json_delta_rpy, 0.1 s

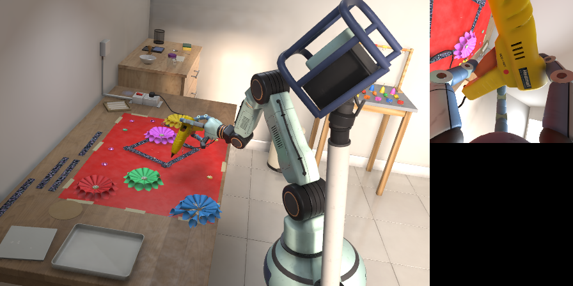R 402 -507 962, 84 -52 -15, 15 -3 99, 79, tips 0 -53 146, 62 35 147, -15 9 145. Base. Camera 218 1137 1722, 4 -89 -45, -99 -11 13

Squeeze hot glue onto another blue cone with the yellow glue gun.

{"arm": {"position": {"x": -5.3, "y": 31.1, "z": 1.2}, "rotation": {"roll": -2.4, "pitch": 1.5, "yaw": 5.5}, "grip": 0.45}}
